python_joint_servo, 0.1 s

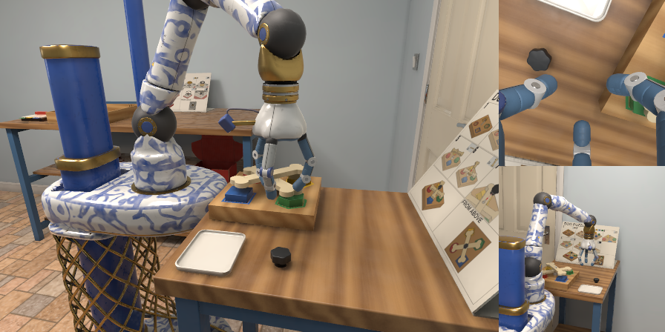R joints -11 20 -48 106 17 63 -124, 423 -195 124, -2 1 -100, 15 99 1, 52, tips 0 -34 146, 30 17 147, -30 17 146. Torso joints 510. Base. Camera 524 -727 336, -26 91 -31, 96 27 -2
arm.servo_j([-0.200, 0.351, -0.841, 1.845, 0.289, 1.098, -2.172])
arm.gripper.move(0.052)
arm.move_thumb(0.000, -0.034, 0.146)
arm.move_index(0.030, 0.017, 0.147)
arm.move_middle(-0.030, 0.017, 0.146)
torso.move(0.510)
base.move(0.000, 0.000, 0.000)

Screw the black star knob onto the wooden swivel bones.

arm.servo_j([-0.064, 0.462, -0.815, 1.754, 0.365, 1.097, -2.345])
arm.gripper.move(0.053)
arm.move_index(0.030, 0.018, 0.147)
